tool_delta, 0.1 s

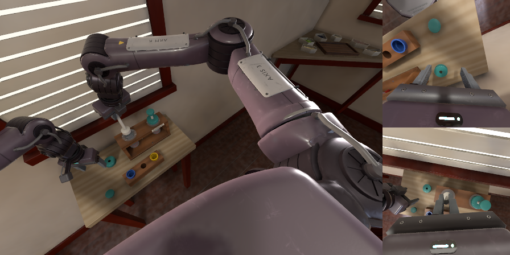R -292 439 384, -32 92 22, 56 0 83, 11. L -409 601 240, -1 100 6, -98 0 -17, 73. Base. Camera 706, 0 80 60, 100 0 0

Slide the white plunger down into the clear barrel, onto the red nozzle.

R500500500500500500497 L510510515499504461500 B500500500
